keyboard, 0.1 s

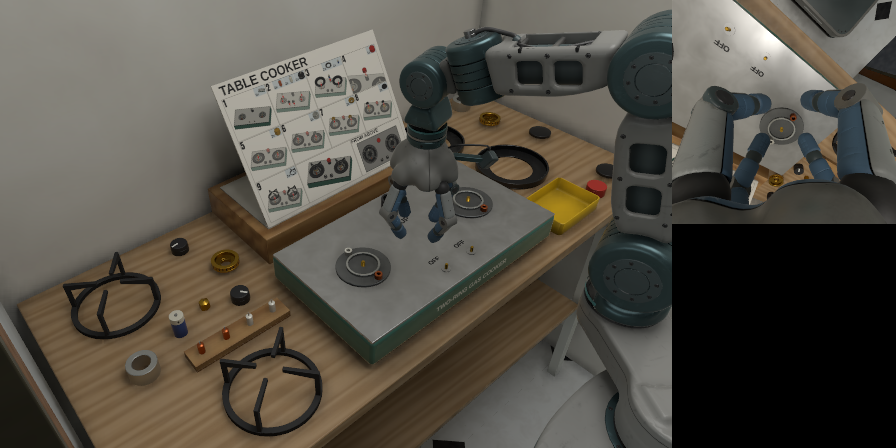R 128 623 755, 1 100 0, -85 0 -53, 52, tips 0 -33 158, 38 0 158, 0 38 158, -38 0 158. Base. Camera 832, -1 64 77, 100 2 0

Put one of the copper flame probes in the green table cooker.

> a25 f9 s6 x19 index -4 0 0 middle 0 -4 0 ring 4 0 0
